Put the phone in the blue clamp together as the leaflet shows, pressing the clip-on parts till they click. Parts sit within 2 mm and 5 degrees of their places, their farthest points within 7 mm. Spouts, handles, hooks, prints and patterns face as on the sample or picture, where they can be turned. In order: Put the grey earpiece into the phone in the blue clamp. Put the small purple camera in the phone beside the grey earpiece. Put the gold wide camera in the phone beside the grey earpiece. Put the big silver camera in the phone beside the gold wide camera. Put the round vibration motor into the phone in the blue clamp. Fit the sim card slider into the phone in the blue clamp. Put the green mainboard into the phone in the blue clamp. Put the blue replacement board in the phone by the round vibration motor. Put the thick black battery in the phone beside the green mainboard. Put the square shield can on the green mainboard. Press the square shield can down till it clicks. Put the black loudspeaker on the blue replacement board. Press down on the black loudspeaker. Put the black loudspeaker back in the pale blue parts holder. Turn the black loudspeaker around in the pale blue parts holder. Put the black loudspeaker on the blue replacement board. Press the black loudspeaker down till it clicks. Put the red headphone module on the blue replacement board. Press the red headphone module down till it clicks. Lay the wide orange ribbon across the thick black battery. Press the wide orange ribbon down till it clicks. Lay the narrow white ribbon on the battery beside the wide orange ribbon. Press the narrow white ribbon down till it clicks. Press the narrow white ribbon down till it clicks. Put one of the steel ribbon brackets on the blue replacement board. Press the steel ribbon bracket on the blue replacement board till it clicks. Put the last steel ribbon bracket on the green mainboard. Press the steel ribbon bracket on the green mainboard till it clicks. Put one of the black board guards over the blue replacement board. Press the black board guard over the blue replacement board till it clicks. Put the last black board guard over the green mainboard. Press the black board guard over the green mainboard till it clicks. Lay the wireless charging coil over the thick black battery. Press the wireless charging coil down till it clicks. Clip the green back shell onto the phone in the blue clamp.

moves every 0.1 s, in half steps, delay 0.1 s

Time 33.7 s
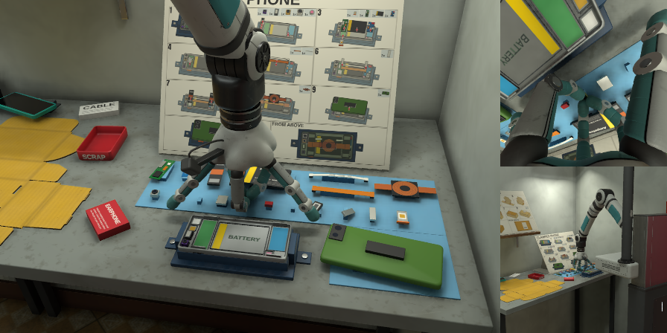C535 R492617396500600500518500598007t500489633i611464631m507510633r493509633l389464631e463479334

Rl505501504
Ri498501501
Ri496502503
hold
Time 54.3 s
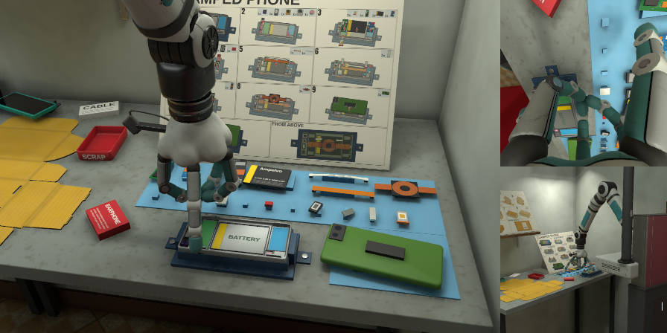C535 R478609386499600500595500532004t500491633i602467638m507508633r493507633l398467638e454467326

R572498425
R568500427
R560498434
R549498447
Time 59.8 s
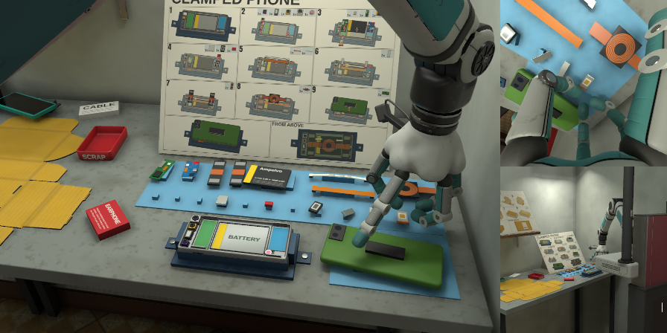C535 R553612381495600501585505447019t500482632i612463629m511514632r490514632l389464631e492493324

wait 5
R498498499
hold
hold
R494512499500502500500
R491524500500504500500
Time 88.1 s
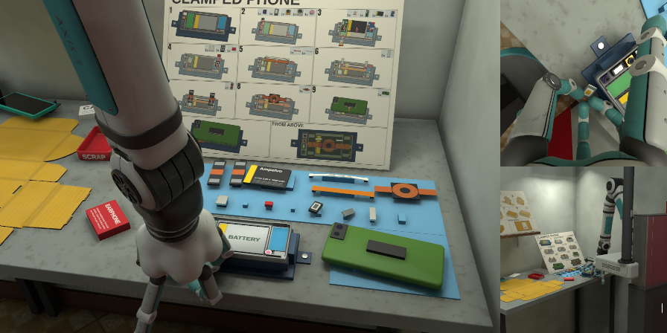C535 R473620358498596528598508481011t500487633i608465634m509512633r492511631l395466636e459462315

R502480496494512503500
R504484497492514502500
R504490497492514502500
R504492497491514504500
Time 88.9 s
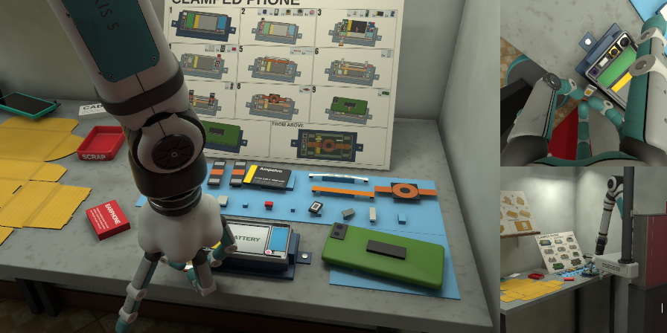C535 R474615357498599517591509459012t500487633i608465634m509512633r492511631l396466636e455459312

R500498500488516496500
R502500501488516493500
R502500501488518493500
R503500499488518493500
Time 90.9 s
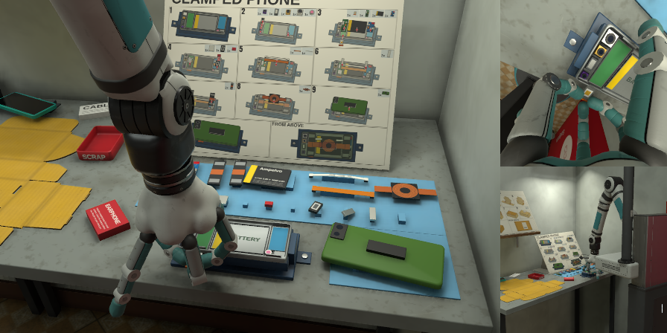C535 R475614359505600503583497444012t500487633i605466636m508512633r491511632l395466636e452461316

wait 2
R501498498
R499500497
R500500496
hold
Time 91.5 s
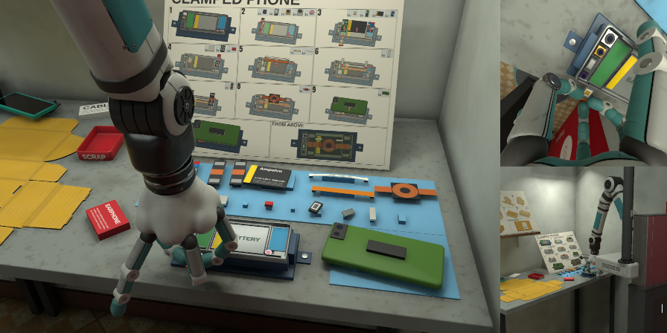C535 R475614359506600503583497444012t500487633i604466636m508512633r491512632l397466637e452461316

R501500498
hold
R500500500
R502500501
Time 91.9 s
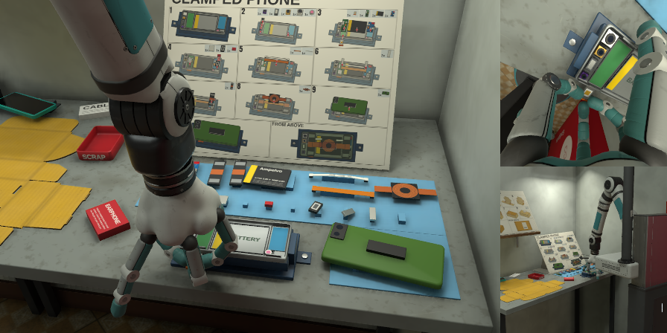C535 R475615359506600503583497444012t500487633i604466636m508512632r492511632l397466637e453461316

Rm500498499r501498499
R501498503
hold
hold
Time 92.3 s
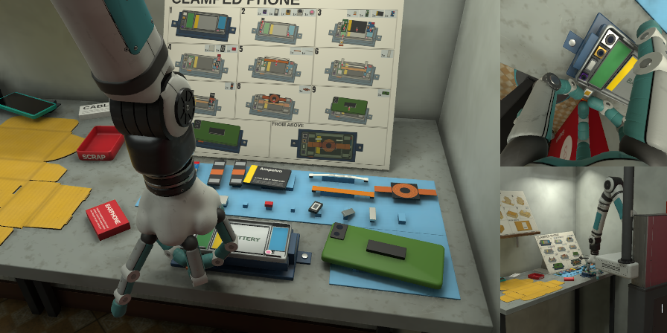C535 R475615359505600503583497444012t500487633i604466636m508512633r491511632l397466637e453461316

hold
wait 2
R501498498
R502498496
hold
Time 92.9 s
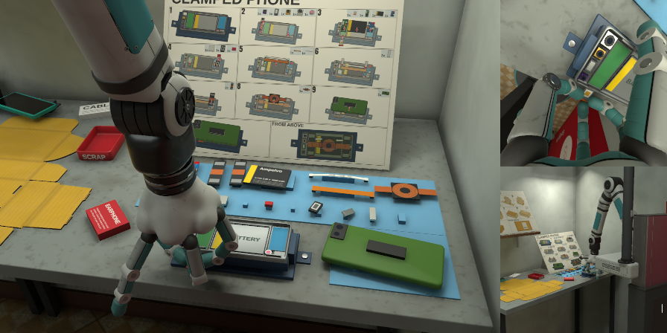C535 R475615359506600503583497444012t500487633i604466636m509512633r491511632l397466637e453461316

R501498494
hold
Rm498499499r502500499
Rm498499499r500501500
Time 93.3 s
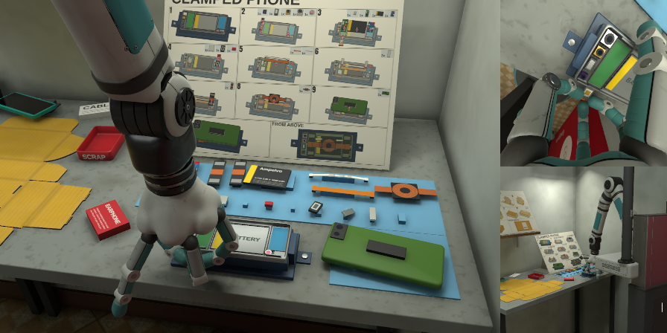C535 R475615359506600503583497444012t500487633i604466636m509511633r492510632l397466637e453461316

hold
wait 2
R501498494
hold
hold
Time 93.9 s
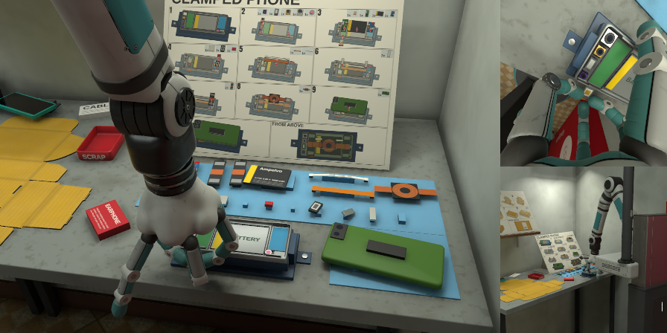C535 R475615359506600503583497444012t500487633i604466636m510511633r492511632l397466637e453461316

R500500496
hold
hold
R499498493502504501500
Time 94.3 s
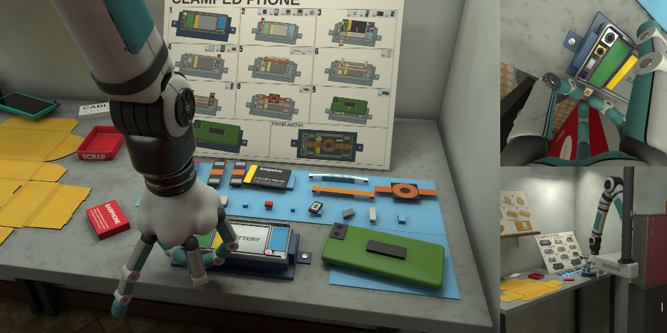C535 R475615359506600503583497444012t500487633i604466636m510511633r492511632l397466637e453461316

R499498493503508499500m496500498
R499500493
Rm497500499
hold
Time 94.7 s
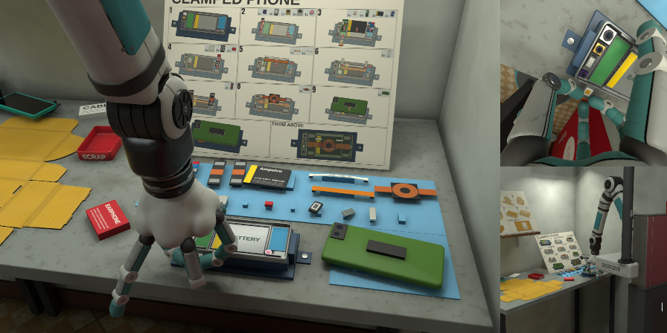C535 R475615358506600504581497441012t500487633i604466636m509512633r492511632l397466637e452460315

Rm500497499
Rt500502499
R501498498
hold
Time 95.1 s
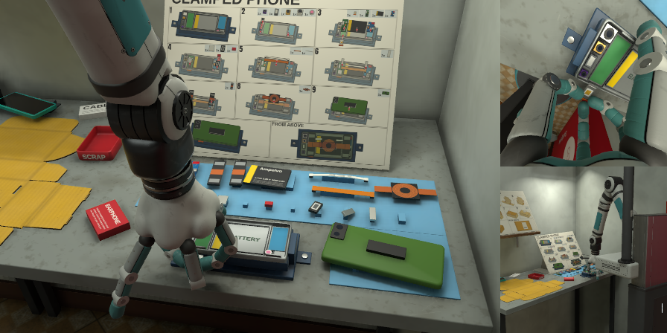C535 R475615358506600504581497441012t500487633i604466636m509512633r492511632l397466637e453461315

hold
R500498500499498502500
R499496502497496501500
R501496503
R501498503500498500500
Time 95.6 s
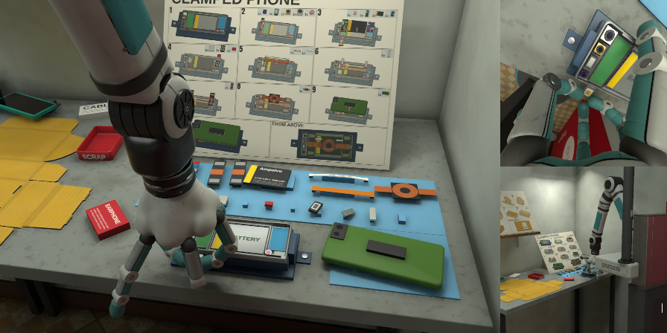C535 R475615358506600503582497442012t500487633i604466636m509512633r492511632l397466637e452461316

R501498503499498502500
R503498504497500501500
hold
hold
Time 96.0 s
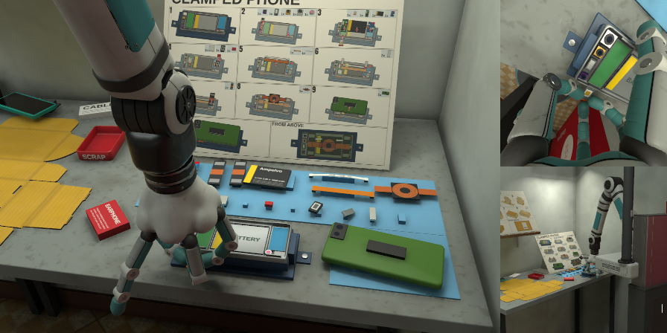C535 R475615359505600501582496443012t500488633i604466636m509512633r492511632l397466637e453461317

hold
hold
hold
R499498493502500496500
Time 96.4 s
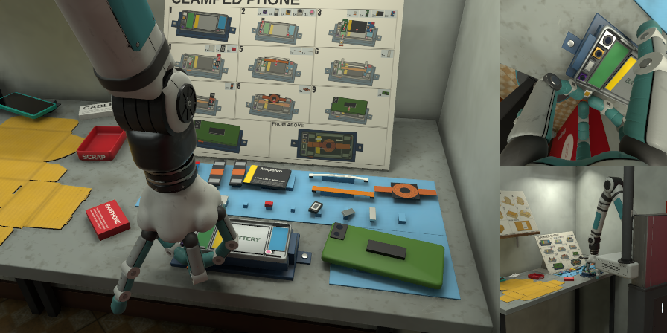C535 R475615359505600501582496443012t500488633i604466636m509512633r492511632l397466637e453461317

R498500490503500495500
R498500490
hold
hold
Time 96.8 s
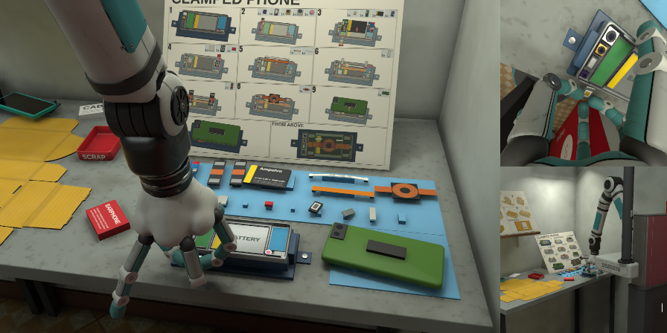C535 R475615358508600502582495443012t500488633i604466636m509512633r492511632l397466637e452461316

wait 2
R499488497
R502480496
R510478503498498499500
R521482511496498500500
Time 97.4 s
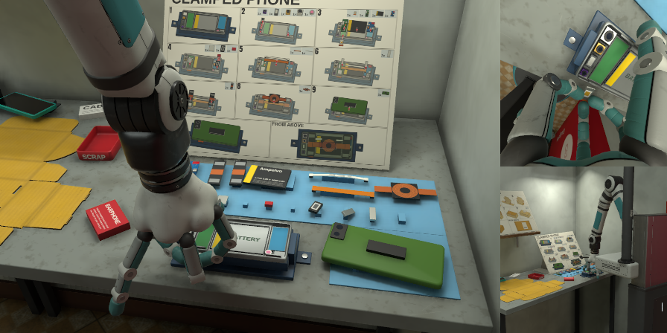C535 R475613358508600502582495443012t500488633i604466636m509512633r492511632l397466637e451459314

R532488521495496502500
R540494526493496501500
R544498528493494501500
R543498530492494502500
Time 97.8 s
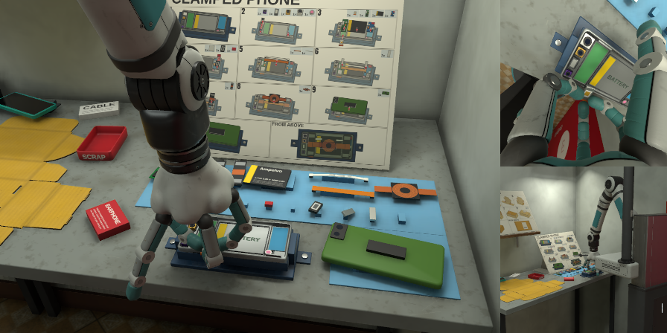C535 R481610362507600499584493445012t500488633i604466636m509512633r492511632l397466637e453461315

R541498529493496501500
R540498526493496501500
R531504519
R518510512497498501500
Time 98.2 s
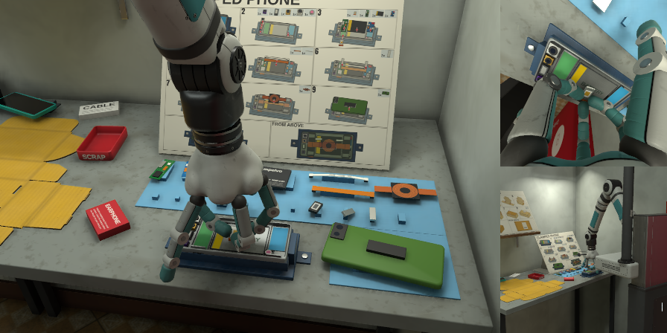C535 R491610369506600492586491449012t500488633i604466636m509512633r492511632l397466637e459466321

R507512504
R501510498
hold
hold
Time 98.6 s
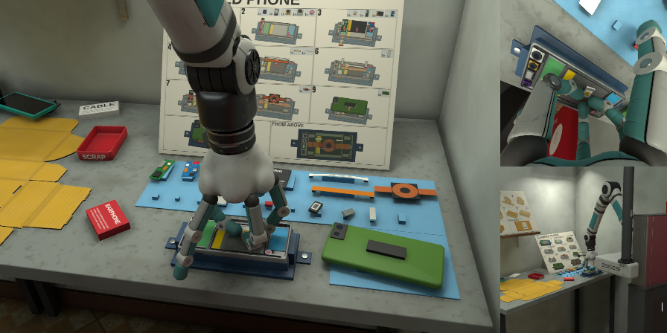C535 R492613370506599492586491450012t500488633i604466636m509512633r492511632l397466637e460468323

hold
Rt500501500m499498499
R498498499t500499500m500499500
Rm500501500
Rm501501500r499501500
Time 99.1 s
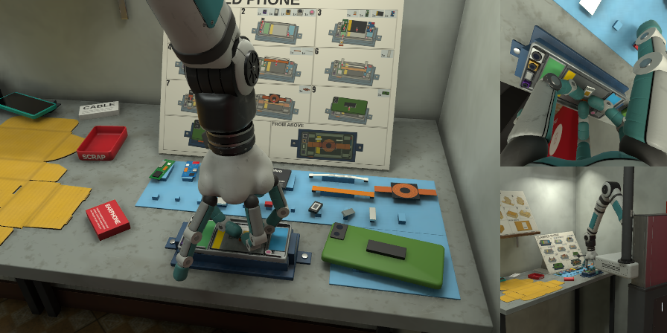C535 R492613370506599492586491450012t500487633i604466636m510512634r492511632l397466637e460468323

Rt500499500m501502500r499502500
R500498496t500495500i504499497m502503500r497504501l496499497
R501496494i506498495m501503499l493498495
Ri507498495r499502501l493498495
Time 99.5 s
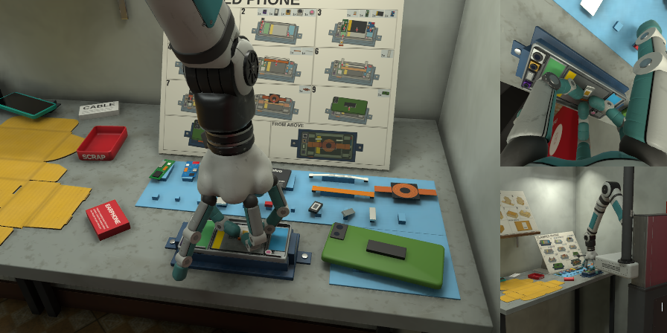C535 R492613370506599492586491450016t500485633i604466636m510513633r491513632l396466636e460468323

Ri505498496l494498496
Ri503499497
hold
Ri502499498l499500499
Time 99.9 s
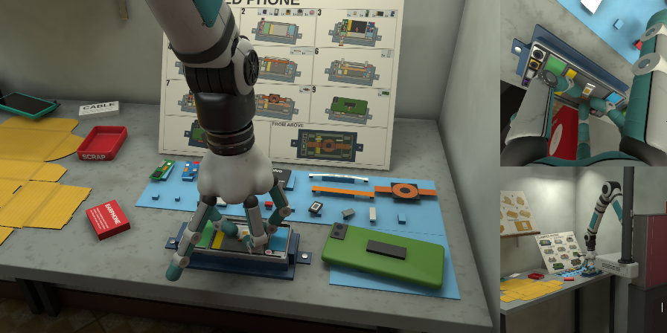C535 R492612370506599492586491450021t500482633i610464631m511515633r489515633l388464630e460467323

Ri502499498
hold
Ri503499497l498499498
hold
R501498498502498501500
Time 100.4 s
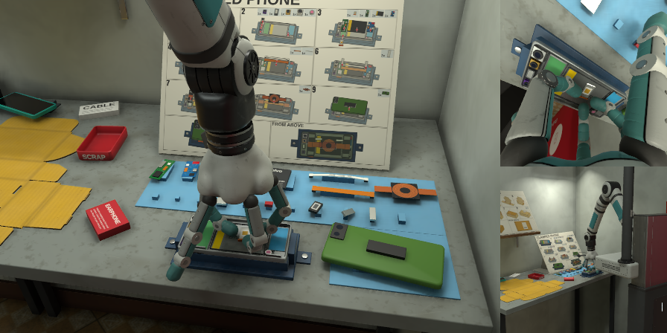C535 R492612370506599492586491450021t500482633i610464632m511515633r489515633l389464631e460467323

R502500496509486505500l499500499
R503502495515474510500
R504502493513476509500
R503504495509484505500
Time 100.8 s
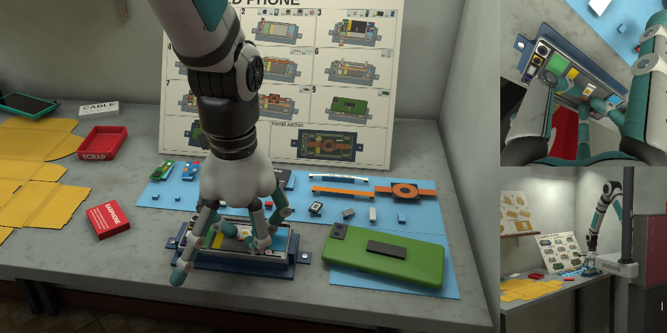C535 R492613370503600498591497458021t500482633i611463630m511515633r489515633l388464630e461467321

hold
R500500500502498501500l498499498
hold
hold
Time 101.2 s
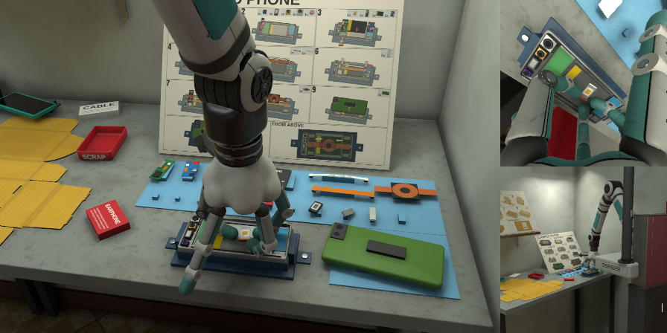C535 R493613370500600502594500465021t500482633i611463630m511515633r489515633l388464630e462466320

Rl499500499
hold
hold
Rr499500500
hold
R499500497r499501500l498499498
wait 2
R498498499t500502500i501500499m499499500r500499500
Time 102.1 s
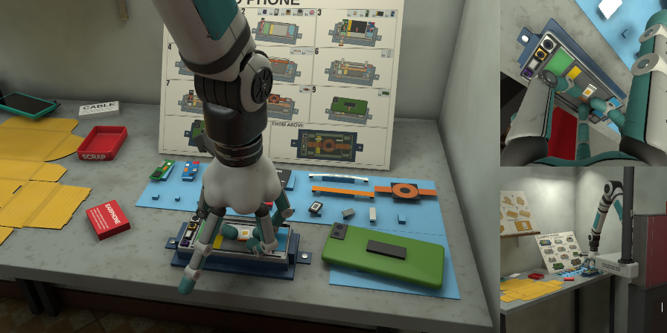C535 R493614370501600502594500465021t500482633i611463630m511515633r489515632l388463630e462466320

R497498501t500505500m497496500r502496500
hold
Rt500505500m497496500r503496500
Rm497496500r503496500
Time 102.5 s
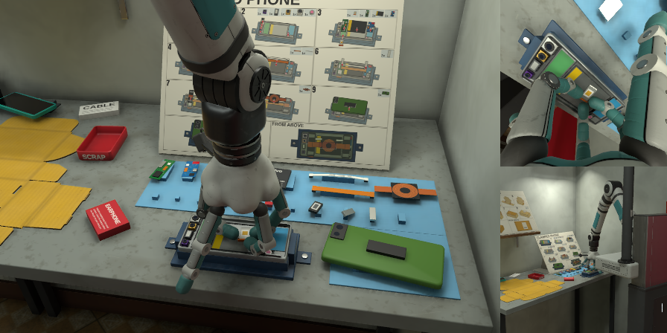C535 R492614370500600502594500465014t500486633i610464631m509512633r491512632l387463629e462466320

Rt500502499m499498499r501499500l501500501
Ri500500499r501500498l503501502
Rt500502498i499500501r501500498l504501503
R499500497500498500500i499501501l503501503
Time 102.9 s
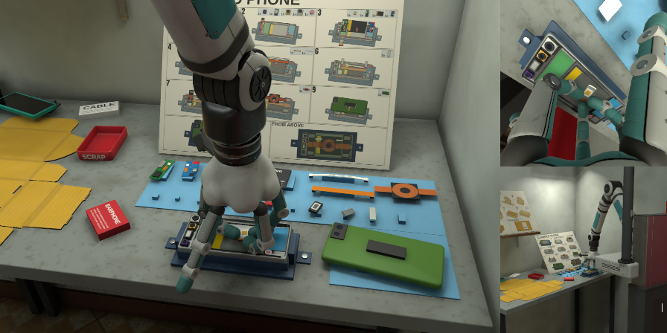C535 R492613370500600502594500465011t500487633i609464633m508512633r491511632l389464631e462466320

Rl505502504
R501498498
Ri499500501l503501503
Ri498500502l502501502
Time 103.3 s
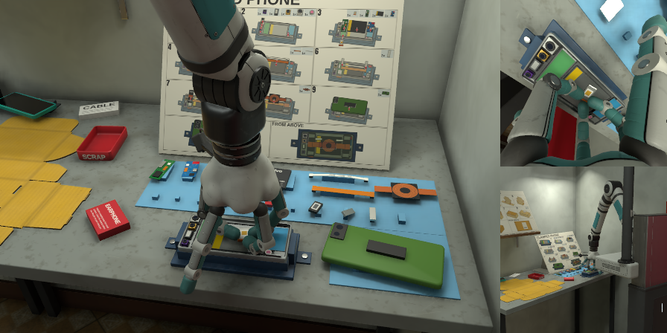C535 R492613370500600502594500466012t500487633i608465633m508512633r491511632l394465635e462466320

hold
Ri499500500r501500500l501500500
hold
Ri499500500m499498498l501500500
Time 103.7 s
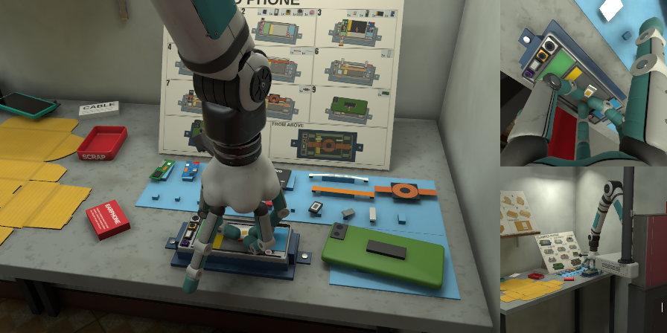C535 R492613370500600502594500466012t500487633i606465635m508512633r491511632l396466636e462466320

Ri497501502
hold
hold
R499490497
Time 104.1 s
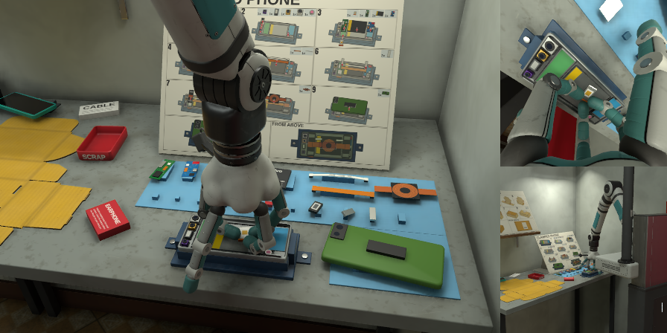C535 R492613370500600502594500466012t500488633i604466636m509512633r492511632l397466636e462466320

R497482496
R486484488502502501500
R472490476502506501500
R461494468502508501500
